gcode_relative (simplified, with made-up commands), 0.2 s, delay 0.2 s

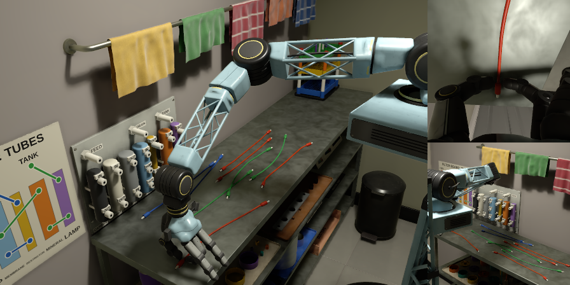R 469 600 8, -4 0 -100, -98 -21 4, 16, tips 0 -21 158, 30 125 157, 0 18 160, -30 125 157. Base. Camera -221 1161 867, 62 -64 -46, -73 -68 -4

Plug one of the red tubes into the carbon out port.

G91 G1 X-0.1 Y-0.3 Z-3.0 A0.0 B0.0 C0.0 S15.7
